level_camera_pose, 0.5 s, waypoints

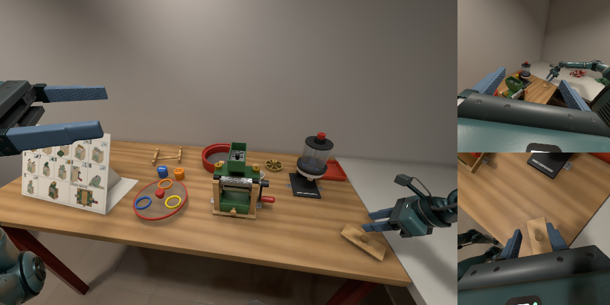R 422 457 315, -37 84 40, 76 2 65, 51. L -190 85 239, 90 7 44, 43 12 -90, 110. Base. Camera 1438, 0 56 83, 100 0 0
R606614329463584540576502565051 L453521310590507544543512410110 B500500500

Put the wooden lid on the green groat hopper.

R611624324462582542575500566051
